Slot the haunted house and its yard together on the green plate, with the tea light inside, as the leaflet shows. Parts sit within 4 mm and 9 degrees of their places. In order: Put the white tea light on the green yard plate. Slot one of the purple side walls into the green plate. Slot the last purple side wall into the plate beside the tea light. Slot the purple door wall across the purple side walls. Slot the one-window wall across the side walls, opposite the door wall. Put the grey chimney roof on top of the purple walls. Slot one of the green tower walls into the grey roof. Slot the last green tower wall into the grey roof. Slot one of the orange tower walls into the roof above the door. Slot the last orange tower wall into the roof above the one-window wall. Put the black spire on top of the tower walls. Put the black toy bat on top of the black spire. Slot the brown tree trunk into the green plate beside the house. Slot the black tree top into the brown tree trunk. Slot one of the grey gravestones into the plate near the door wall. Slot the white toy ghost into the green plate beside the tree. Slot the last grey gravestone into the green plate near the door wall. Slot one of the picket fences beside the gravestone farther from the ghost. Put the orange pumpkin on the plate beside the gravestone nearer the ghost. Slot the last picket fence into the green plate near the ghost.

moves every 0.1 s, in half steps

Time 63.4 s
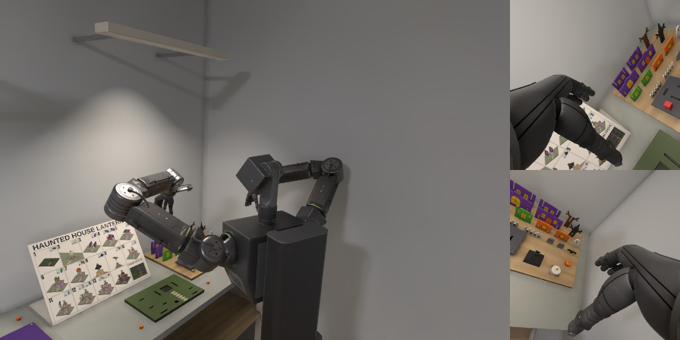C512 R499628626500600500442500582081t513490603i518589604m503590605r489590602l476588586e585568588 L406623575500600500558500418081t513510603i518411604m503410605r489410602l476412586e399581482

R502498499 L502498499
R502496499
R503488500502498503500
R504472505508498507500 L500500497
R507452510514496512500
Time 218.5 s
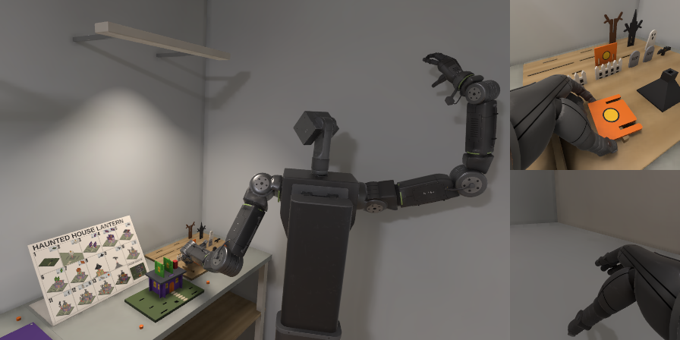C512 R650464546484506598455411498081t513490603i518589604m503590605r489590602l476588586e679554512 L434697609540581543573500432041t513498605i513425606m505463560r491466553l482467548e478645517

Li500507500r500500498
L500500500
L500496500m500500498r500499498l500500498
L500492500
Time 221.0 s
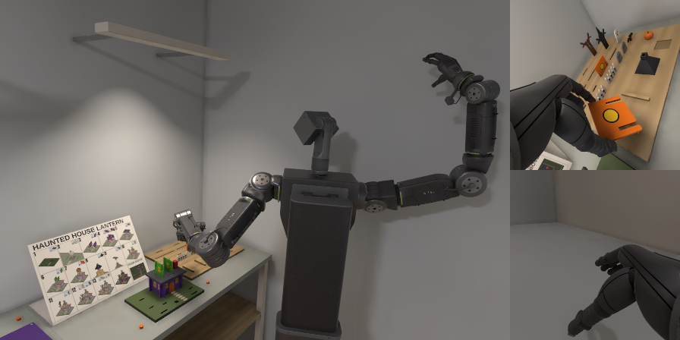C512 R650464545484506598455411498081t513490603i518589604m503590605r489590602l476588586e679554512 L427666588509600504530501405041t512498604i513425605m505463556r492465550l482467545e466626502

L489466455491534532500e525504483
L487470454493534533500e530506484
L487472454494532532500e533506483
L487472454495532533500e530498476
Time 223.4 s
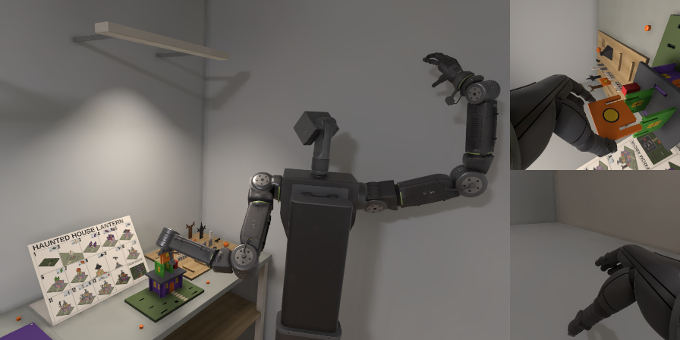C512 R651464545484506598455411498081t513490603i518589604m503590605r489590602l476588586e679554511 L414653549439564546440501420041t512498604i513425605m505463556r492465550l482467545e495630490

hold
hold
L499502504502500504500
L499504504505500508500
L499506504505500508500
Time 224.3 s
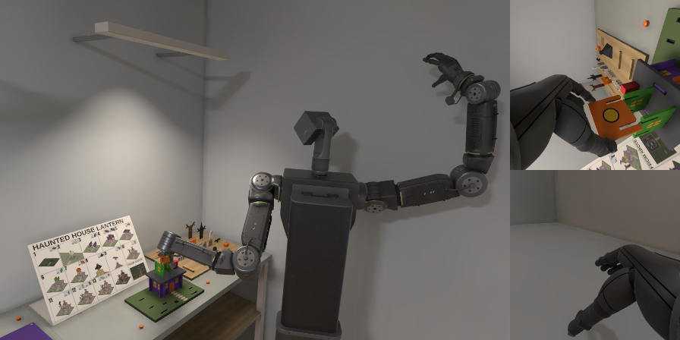C512 R651464545484506598455411498081t513490603i518589604m503590605r489590602l476588586e679554512 L414654550436560548440501420041t512498604i513425605m505463556r492465550l482467545e496631491

L499520502e501490491
L499528502e500492493
L501530503e499494494
L499530502e499494494
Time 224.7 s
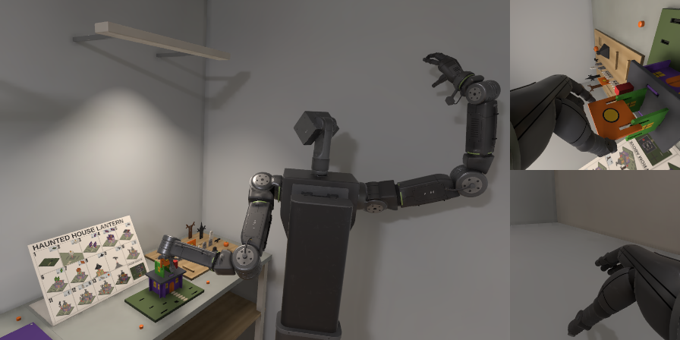C512 R651464545484506598455411498081t513490603i518589604m503590605r489590602l476588586e679554512 L414658550436560548440501420041t512498604i513425605m505463556r492465550l482467545e496630490

L499528502e499494494
L499526502e498494496
L499524502e498494496
L499518502e498494496
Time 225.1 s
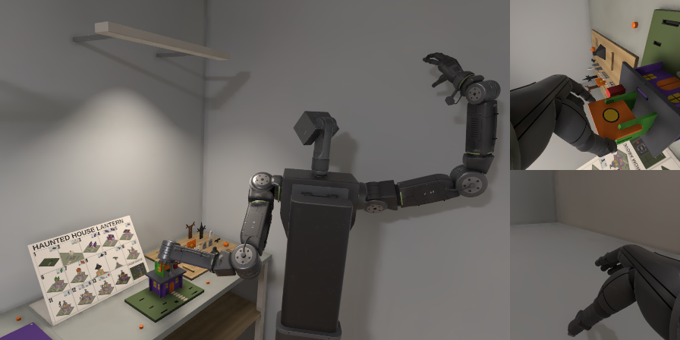C512 R651464545484506598455411498081t513490603i518589604m503590605r489590602l476588586e679554511 L414663550436560548440501420041t512498604i513425605m505463556r492465550l482467545e496629490

Le499496497
hold
hold
hold
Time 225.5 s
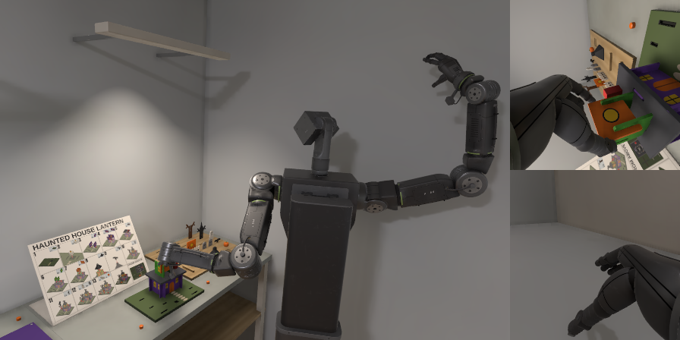C512 R651464545484506598455411498081t513490603i518589604m503590605r489590602l476588586e679554512 L414664550436560548440501420041t512498604i513425605m505463556r492465550l482467545e495628489

hold
hold
L499500504
hold
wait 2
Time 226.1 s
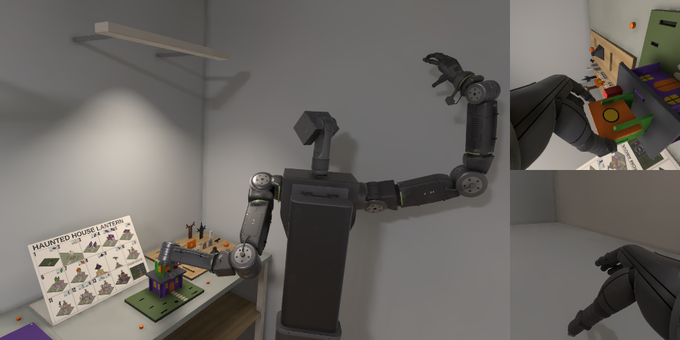C512 R651464545484506598455411498081t513490603i518589604m503590605r489590602l476588586e679554512 L414664550436560548440501420041t512498604i513425605m505463556r492465550l482467545e495628489

hold
L501512503502500501500e502502501
L501522503503500502500e502502501
L502530501e502502501
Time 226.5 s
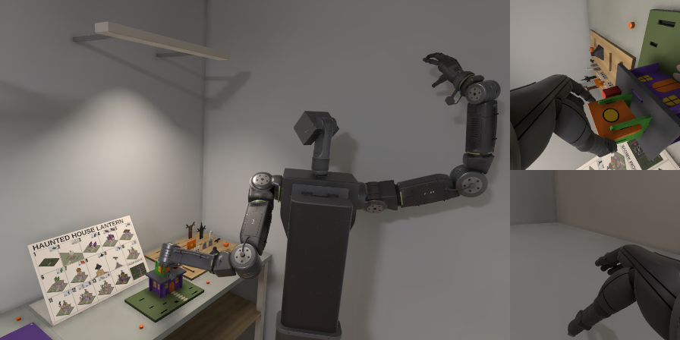C512 R651464545484506598455411498081t513490603i518589604m503590605r489590602l476588586e679554512 L414666550436559549440501420041t512498604i513425605m505463556r492465550l482467545e495628489

L500528500503498502500t501495500i500505500l500499500e500500500
Lt500498500i500501500e498494496
Lt500501500i500499500l500501500
Lt500501500i500499500l500501500
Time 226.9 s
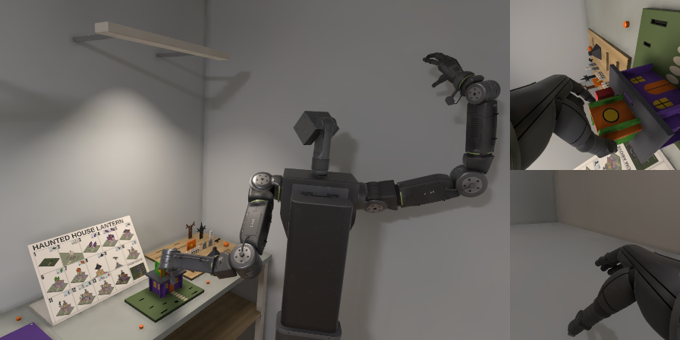C512 R651464545484506598455411498081t513490603i518589604m503590605r489590602l476588586e679554512 L414669550435558549441502419042t512499604i513425605m505463556r492465550l482466545e495628489

Lt500502500i500498500
L499498502t500502500i500497500
Lt500505500i500494500m500500501r500500501l500500501
L499496502t500503500m500500503r500501502l500500502e494488491
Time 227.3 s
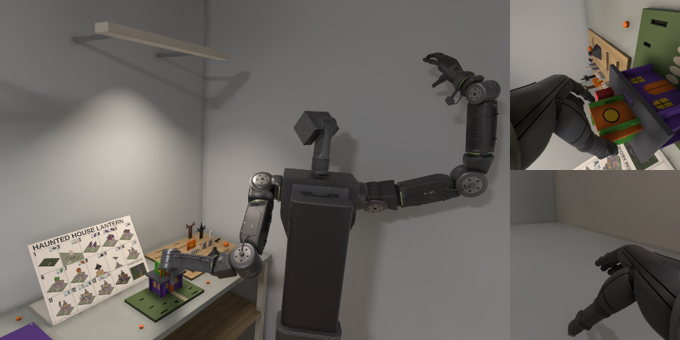C512 R651464545484506598455411498081t513490603i518589604m503590605r489590602l476588586e679554512 L414669550435558549441502419047t512502604i512421605m505463556r492465550l482467545e495628489

L502496501m500500505r500502503l501500503e494482487
L504496498i500499500r500502503l501500503e496478483
L508492495m500500503e501478484
L514488490m500500502r500500502e508474481
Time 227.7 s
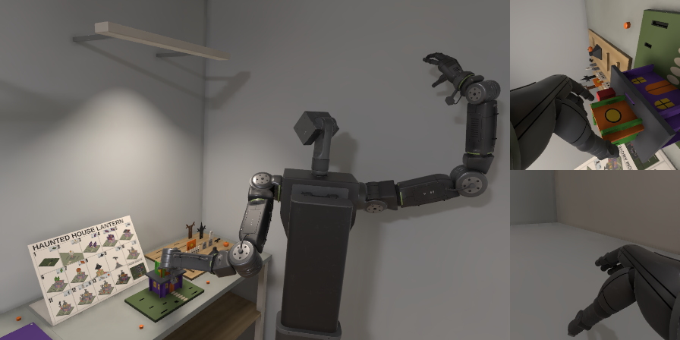C512 R651464545484506598455411498081t513490603i518589604m503590605r489590602l476588586e679554512 L415668550435558549441501419051t512504604i512418605m505463561r492467553l482468549e495624486

L518482490l500500501e517480485
L514474497498498499500e513484487
L504468512498494496500r500499501
L494468534494486491500
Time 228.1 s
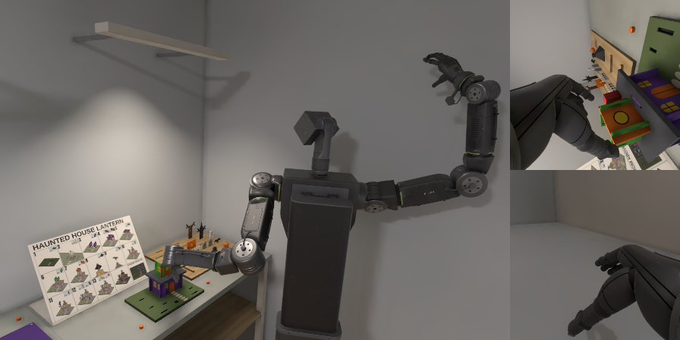C512 R651464545484506598455411498081t513490603i518589604m503590605r489590602l476588586e679554512 L417665548435558548442501419051t512504604i512418605m505463562r492467554l482468550e497621484

L490474556493478486500e476482494
L485480574490470482500e467494503
L485486586490464479500e460510514
L486490591491462477500e455526528
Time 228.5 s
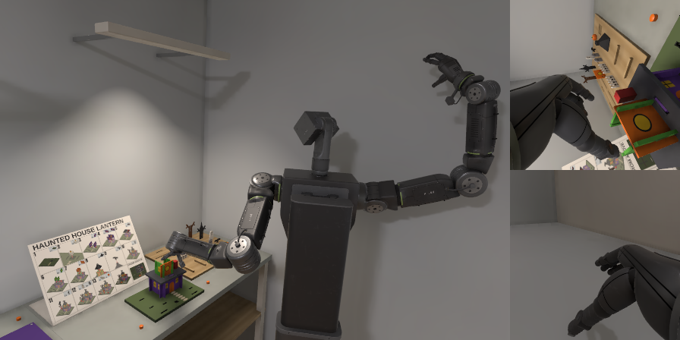C512 R651464545484506598455411498081t513490603i518589604m503590605r489590602l476588586e679554512 L415661559434567534455501411051t512504604i512418605m505463562r492466555l482468550e492619484

L487492594492460476500t500496500i500503500e457546544
L487496594495460475500t500490500i500508500e454554556
L487498594496458473500t500487500i500512500e450558565
L488502592496458473500t500487500i500511500e449558574
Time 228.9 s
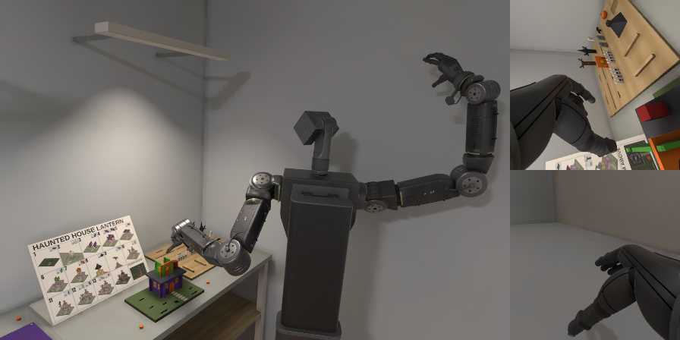C512 R651464545484506598455411498081t513490603i518589604m503590605r489590602l476588586e679554512 L413661574440578517476503403039t512496604i512425605m505463562r492466555l482468550e484628492

L489502591497458475500t500488500i500511500
L489504591497458475500t500489500i500511500
L492506590500458474500t500491500i500512500
L493506591502458475500t500492500i500512500
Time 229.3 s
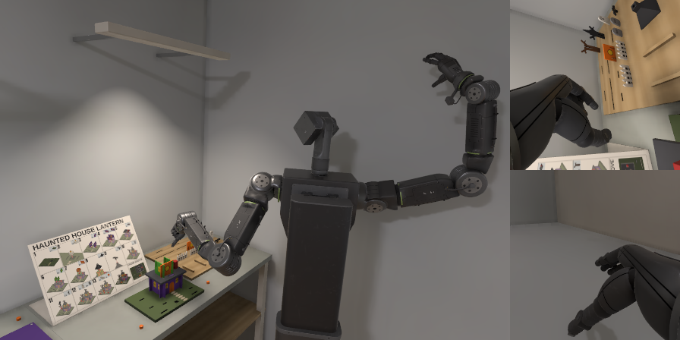C512 R650464545484506598455411498081t513490603i518589604m503590605r489590602l476588586e679554512 L412662588450587502501503400019t512482604i512438606m505463562r492466555l482468550e476637507

L494508589505460474500t500492500i500506500
L496510590505460474500t500497500i500505500
L497510589506460476500t500497500i500503500
L500512588508460477500i500504499
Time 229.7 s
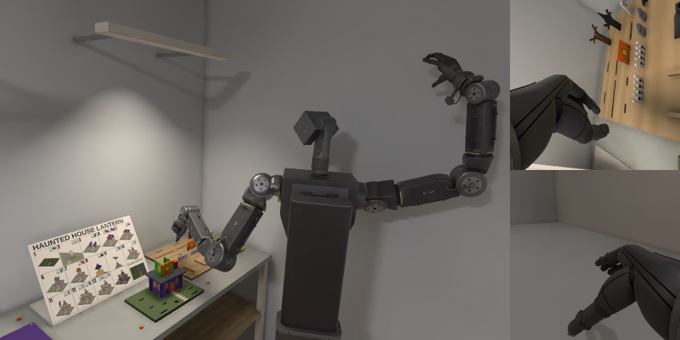C512 R650464546484506598455411498081t513490603i518589604m503590605r489590602l476588586e679554512 L412664603465593494525504403009t512476604i513446606m505463562r492466555l482468550e471644524

L503514588511460476500t501495499i501508498m500500498r500500498l500499499e487520594
L504516589511460476500t500499500i500501500m500501500r500500501l500500501e483510585
L505518587512460477500t500499500i500498500m500500501r500500501l500500501e489508583
L505518587514460478500m500500501
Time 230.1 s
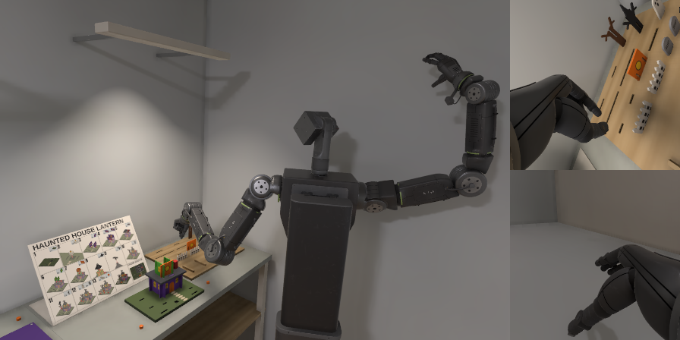C512 R650464546484506598455411498081t513490603i518589604m503590605r489590602l476588586e679554512 L413667618480598493547504412005t513474604i513449605m505464562r492466555l482467550e468647540

L507520585516460479500i500498500
L509524585518462480500
L512528584519462481500
L514530585521462483500
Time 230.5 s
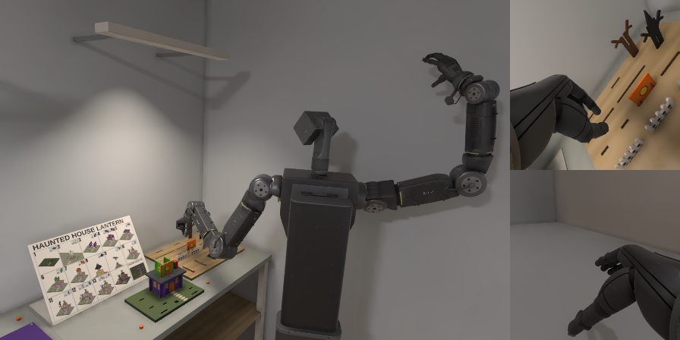C512 R650464546484506598455411498081t513490603i518589604m503590605r489590602l476588586e679554512 L414670631491600498564504424007t513474604i513448605m505463562r492466556l482467550e471649555

L515534584520460484500
L517540580520462484500
L517546573519466489500
L513550556515474491500
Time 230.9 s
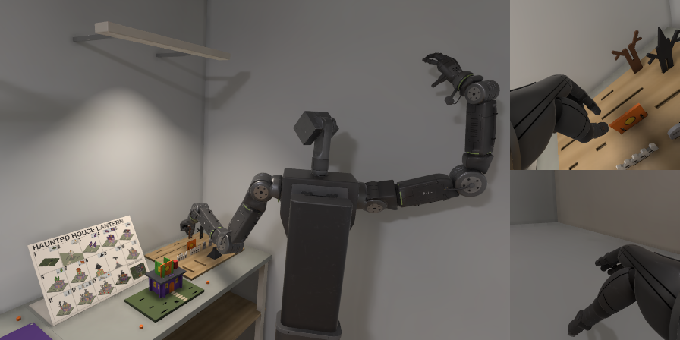C512 R650464546484506598455411498081t513490603i518589604m503590605r489590602l476588586e679554512 L417677647501599510582505443006t513474604i513448605m505463562r492466556l482467550e477649568

L509548537510482495500
L507534519507490497500
hold
hold
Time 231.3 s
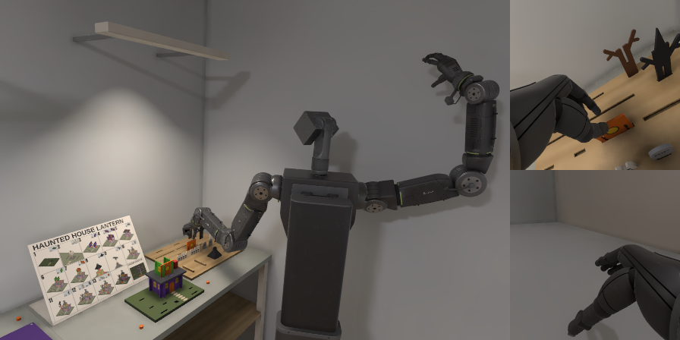C512 R651464546484506598455411498081t513490603i518589604m503590605r489590602l476588586e679554512 L418683652503599515586505450006t513474604i513448605m505463562r492466556l482467550e481649572

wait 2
L498500499
hold
L498504499
L498510496
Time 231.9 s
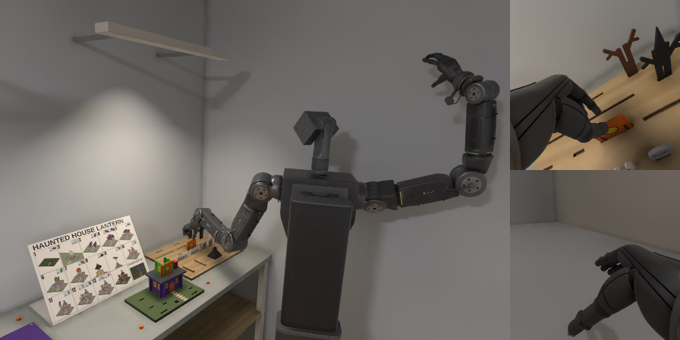C512 R651464546484506598455411498081t513490603i518589604m503590605r489590602l476588586e679554512 L418684652503599515586506450006t513474604i513448605m505463562r492466556l482467550e481649572

L498518496
L499528494
L501530496t500495500i500504500
L499526497
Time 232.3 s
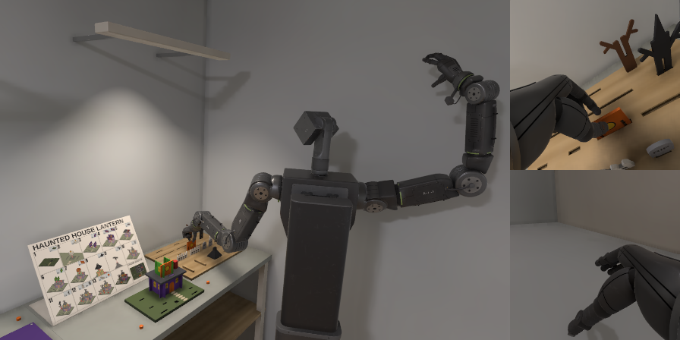C512 R651464546484506598455411498081t513490603i518589604m503590605r489590602l476588586e679554512 L418689651503599515586506450004t513472604i513449605m505463562r492466556l482467550e481649572

Lt500495500
L500508500t500495500i500504500
Lt500496500i501504500
Lt500496500
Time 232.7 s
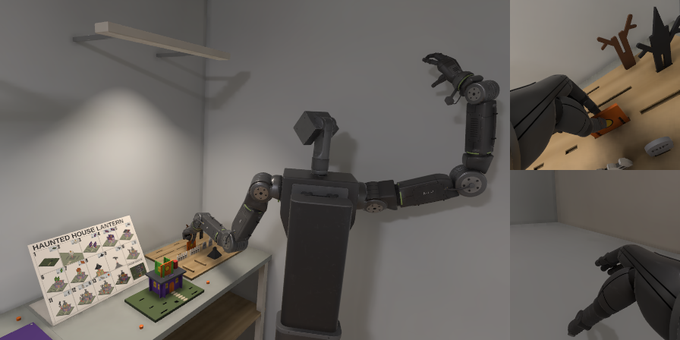C512 R650464546484506598455411498081t513490603i518589604m503590605r489590602l476588586e679554512 L418690651502599515586506450000t513468605i513453605m505463562r492466556l482467550e481649572

Lt500499500
L499498497t500495498i500504498m500500499r500500499l500500499
L498488496t501494498i501506498m500500497r500500497l501500498
L498472492t501493498i501506498
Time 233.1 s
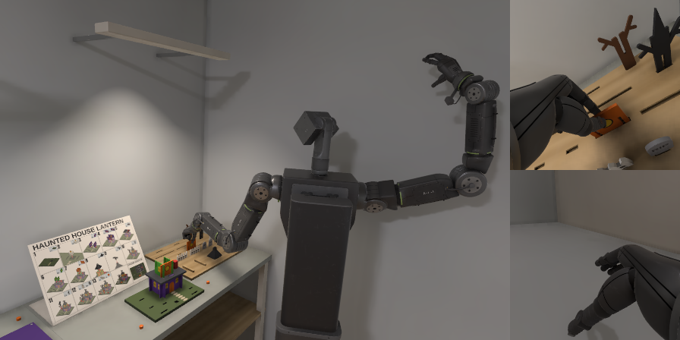C512 R650464546484506598455411498081t513490603i518589604m503590605r489590602l476588586e679554512 L418689651503599515586506450000t513467604i514454605m505463561r492466554l482467549e481649572

L496452476m500500497l501500498
L492438450m500500497r500500498l500500498
L488430423r500500498l500500498
L484428399500502500500m500500497r500500498
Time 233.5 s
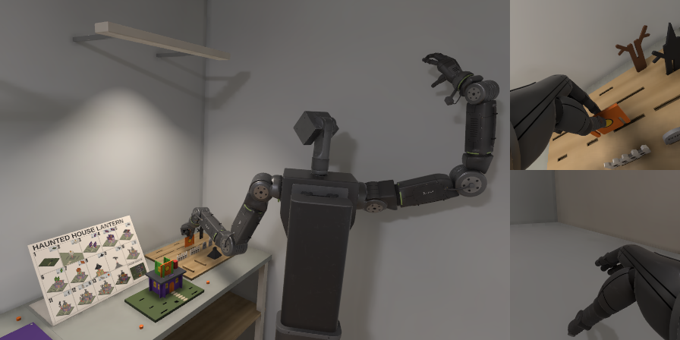C512 R651464546484506598455411498081t513490603i518589604m503590605r489590602l476588586e679554512 L417679643502599516586506450000t513466605i514454605m505463557r492466552l482467547e481651566

L484430385
L482434376r500499498l500499499
L482438374500502500500
L481442371e489498407
